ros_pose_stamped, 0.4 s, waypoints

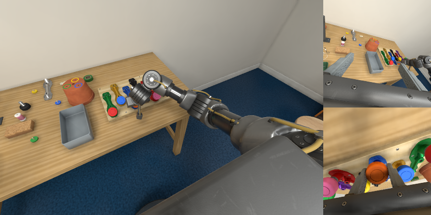R 652 -133 47, 57 2 -82, 5 100 6, 47. L 414 412 350, 84 -44 -31, -37 -89 25, 110. Base. Camera 120 -34 619, 59 -28 -76, -44 -90 0
right_pose: {position: {x: 0.6515, y: -0.1329, z: 0.0467}, orientation: {x: 0.032, y: 0.954, z: 0.021, w: 0.299}}
right_gripper: {position: 0.0468}
left_pose: {position: {x: 0.4139, y: 0.4120, z: 0.3503}, orientation: {x: 0.805, y: -0.086, z: 0.546, w: 0.216}}
left_gripper: {position: 0.1100}
base: {forward: 0.0000, left: 0.0000, turn_left: 0.000}

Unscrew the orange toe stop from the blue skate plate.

right_pose: {position: {x: 0.6523, y: -0.1324, z: 0.0463}, orientation: {x: -0.261, y: 0.918, z: -0.069, w: 0.290}}
right_gripper: {position: 0.0357}
left_pose: {position: {x: 0.4139, y: 0.4115, z: 0.3501}, orientation: {x: 0.805, y: -0.086, z: 0.546, w: 0.216}}
base: {forward: -0.0002, left: 0.0000, turn_left: 0.001}
